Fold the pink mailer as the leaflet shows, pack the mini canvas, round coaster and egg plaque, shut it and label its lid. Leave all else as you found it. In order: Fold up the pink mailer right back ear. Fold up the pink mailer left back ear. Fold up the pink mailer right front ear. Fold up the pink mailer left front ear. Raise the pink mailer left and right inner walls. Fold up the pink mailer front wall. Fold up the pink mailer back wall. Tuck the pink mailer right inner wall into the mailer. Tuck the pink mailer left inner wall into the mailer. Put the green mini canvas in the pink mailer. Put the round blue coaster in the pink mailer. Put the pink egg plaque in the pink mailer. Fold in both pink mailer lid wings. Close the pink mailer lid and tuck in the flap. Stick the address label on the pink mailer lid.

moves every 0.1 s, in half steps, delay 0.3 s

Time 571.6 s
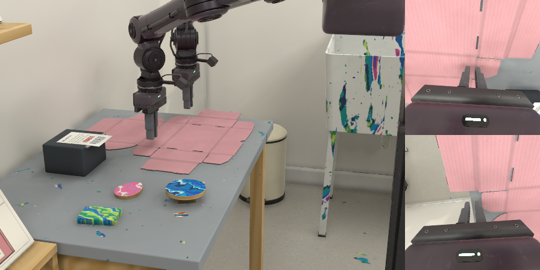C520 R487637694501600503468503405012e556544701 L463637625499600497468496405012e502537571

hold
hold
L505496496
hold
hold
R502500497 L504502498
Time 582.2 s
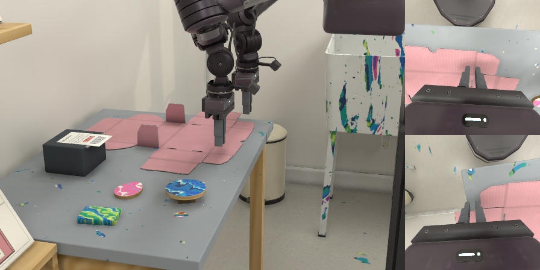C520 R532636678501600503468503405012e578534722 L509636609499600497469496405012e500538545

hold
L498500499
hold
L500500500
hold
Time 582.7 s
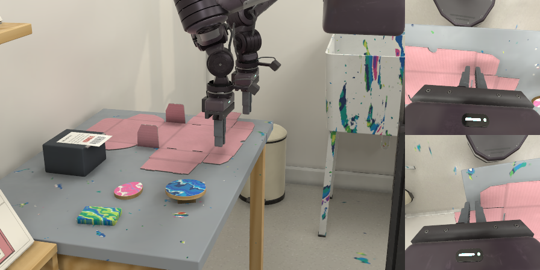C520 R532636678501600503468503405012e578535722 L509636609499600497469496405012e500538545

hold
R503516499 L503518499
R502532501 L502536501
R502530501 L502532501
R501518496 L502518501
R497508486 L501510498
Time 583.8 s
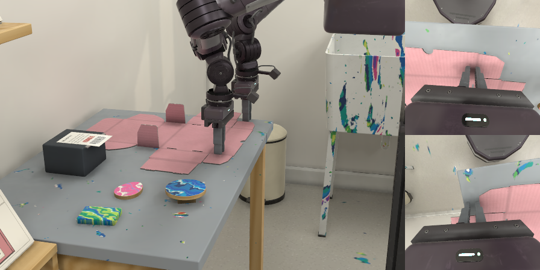C520 R531642676501600504468504405011e576538720 L509642610499600497468496405011e501541546

R489452469
R487456465
R493468481
R501482506
R509504530e522490514
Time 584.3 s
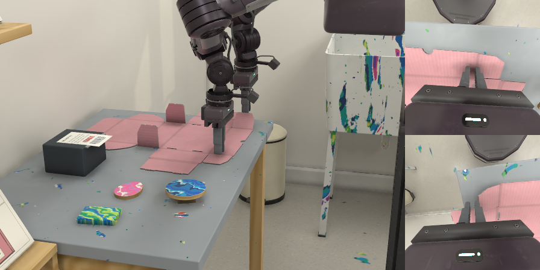C520 R531633674502600504468505405011e575535720 L509642610499600497468496405011e501541546

R516528541e526496515
R512552529
R504564505
R496544488
R493512478
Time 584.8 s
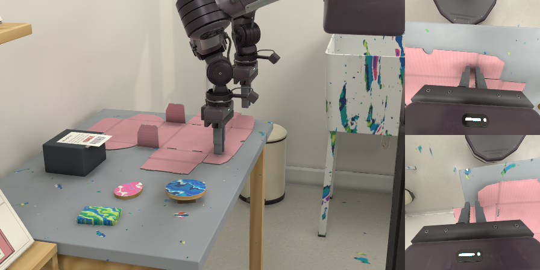C520 R531632677501600503468504405012e578533722 L509642610499600497468497405012e501541546

R494480477
R494460477
R490456467
R489458459
R484468451
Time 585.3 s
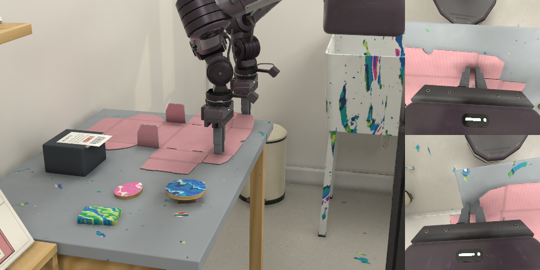C520 R531641676501600504468504405011e576537720 L509642610499600497468497405011e501541546

R483480446e457500472
R483496446e454502468
R483510449e459514464
R485526454e466522464
R487538461
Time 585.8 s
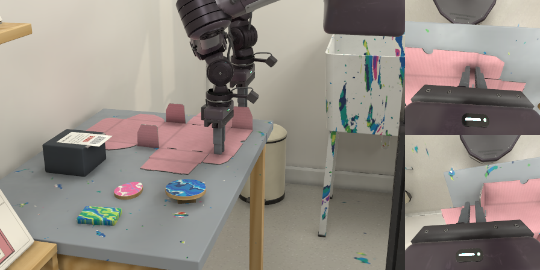C520 R527630664501600503468503405012e568536716 L509642610499600497468497405011e501541546

R493538474
R497532483 L501508498
R500526493 L502494497
R501520498 L499482487
R502512501 L486478452
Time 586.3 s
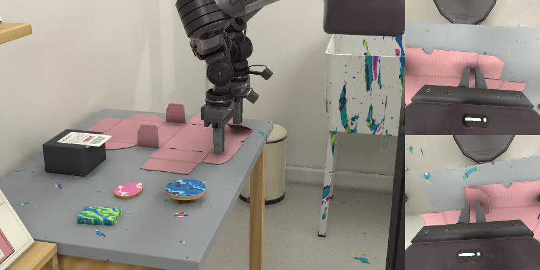C520 R523637652501600503468504405012e560541707 L509642610499600497468497405012e501541546

L474482416e502470420
L468494400e510472411
L469504405e518480418
L481504442
L495500482
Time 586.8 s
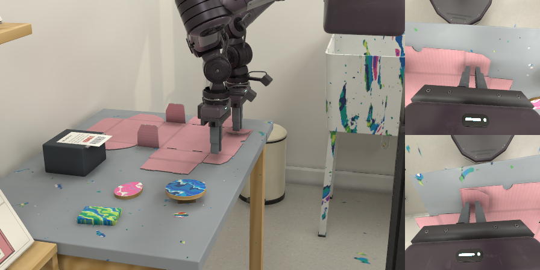C520 R523641651501600503468503405012e560543706 L506638600499600497468496405012e501537536

hold
hold
L500500500
hold
L500500500
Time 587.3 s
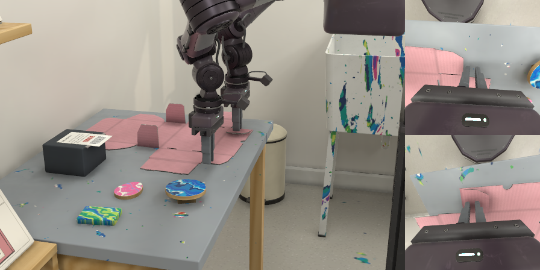C520 R523641651501600503468503405012e560543706 L501639587499600497468497405012e503534524

hold
L500500500
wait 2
L500508500500502500500
L500516500
L500518500
L501514503
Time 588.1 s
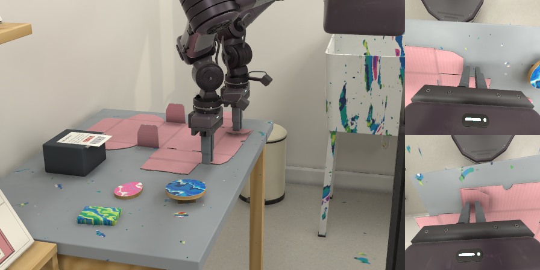C520 R523641651501600503468503405011e560543706 L501639587499600497469497405012e503534524

L507508512
L510500521
L510492521
L505478510
L505462515
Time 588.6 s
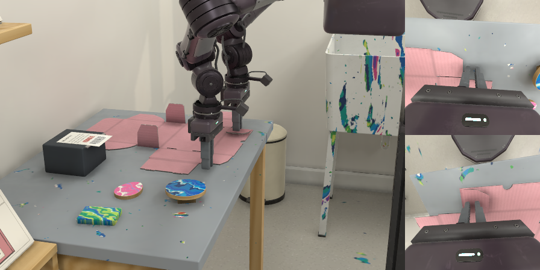C520 R523641651501600503468503405011e560543706 L501642587498600496468496405011e503536526

L507454522
L510454528e490482515
L512458532e489482517
L507468519
L499482494
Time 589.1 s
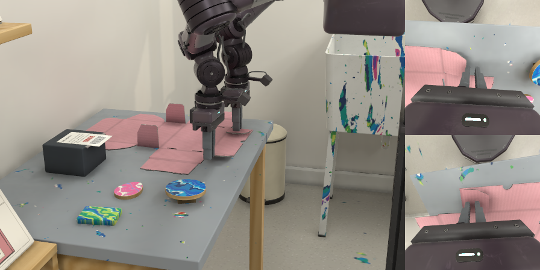C520 R523641651501600503468503405011e560543706 L502636590499600496468496405011e502535527

L490504467
L485528457
L491554470
L497564493
L506544513
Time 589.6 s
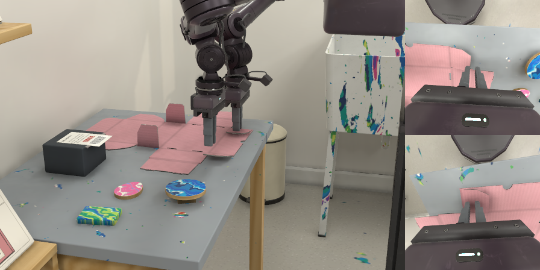C520 R523641651501600502468503405012e560543706 L502630591499600497468496405012e502531526

L507512522
L509482523
L508462520e490482515
L512454529
L515458539
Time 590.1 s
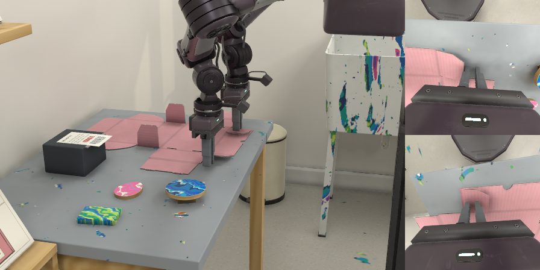C520 R523641651501600503468503405012e560543706 L502641589499600497468496405012e503537527

L517470547
L518480553
L520496554
L518510553
L515528546
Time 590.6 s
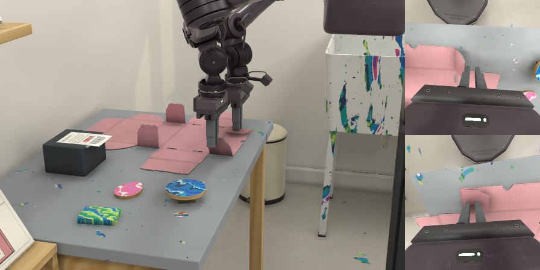C520 R523641651501600503468503405011e560543706 L505631598499600497468497405012e500534533

L514538538
L511538524e503518535
L506532513
L503526507
R502506501 L502522501
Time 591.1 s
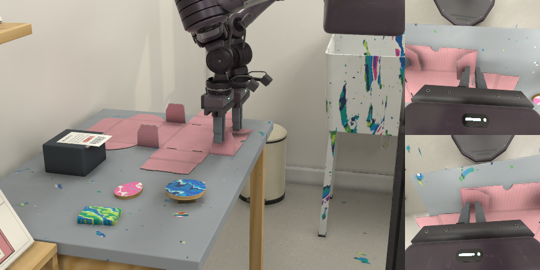C520 R523641651501600503468503405012e560543706 L509636611499600497468496405012e500539546

R504478508
R510444518 L499506497
R513424535e513446535 L498478489
R515424550e513418539 L494444477
R504454574e526430541 L490422465
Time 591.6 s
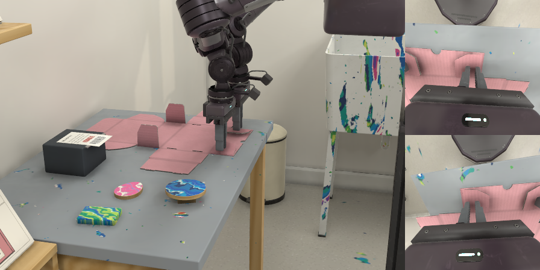C520 R523639652501600503468503405012e560542707 L510641613499600497468497405012e500541549

R492488593e540462538 L482426450e490442450
R483510603e543482533 L457456438e496444445
R480520604e538492525 L433490430e504464438
R478530600497500501500e536508519 L421510427
R475536596 L418520427501500498500
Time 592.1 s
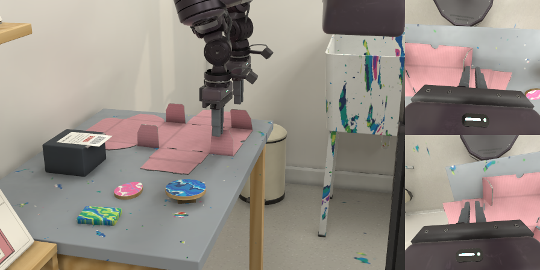C520 R524625669501600503468503405012e568527718 L507627606499600497468497405012e498532540

R477540597496502502500 L422528432503500499500
R480536589 L426538435503500499500
R488522554 L424540438503500499500
R496506517 L429536441503500499500
L456522462
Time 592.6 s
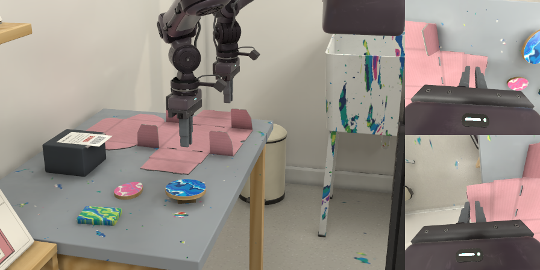C520 R518633694501600501468501405012e576528723 L488628589500600498468498405012e501526524

L487506487502500501500
hold
hold
hold
hold
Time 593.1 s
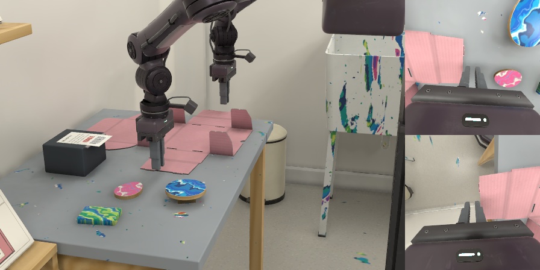C520 R516637704500600500468500405012e577529723 L471637575501600500467500405012e503528521

L503500499
L504500501
hold
hold
R502500501 L503498499
